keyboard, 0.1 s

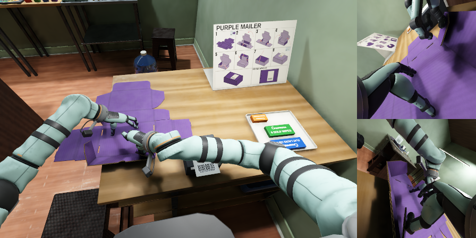R -150 511 284, -28 94 19, -77 -34 53, 28, tips 13 11 90, 13 67 91, 5 36 63. L -213 554 378, 3 100 2, -92 3 -38, 81, tips 13 10 103, 17 -89 104, 4 -90 105. Base. Head -10 46. Camera 1387, 1 78 62, 100 -2 0

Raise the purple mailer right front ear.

R> d4 r4 w7
